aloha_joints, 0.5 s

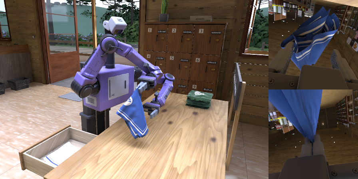R joints 157 -15 51 102 17 -159 36, 371 -108 1124, 12 -96 -26, 99 13 0, 6. L joints 70 59 82 132 35 -13 36, 365 -36 959, 13 -99 -4, 99 13 0, 84. Torso joints 694. Base. Camera 935 -878 1414, -58 76 -29, 79 62 2
[1.229, 1.028, 1.423, 2.300, 0.613, -0.222, 0.622, 0.90, 2.745, -0.261, 0.892, 1.775, 0.290, -2.782, 0.630, 0.07, 0.694, 0.000, 0.000, 0.000]

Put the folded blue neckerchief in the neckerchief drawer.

[1.086, 1.010, 1.551, 2.325, 0.633, -0.115, 0.506, 0.90, 2.747, -0.261, 0.894, 1.829, 0.243, -2.790, 0.639, 0.06, 0.694, 0.000, 0.000, 0.000]
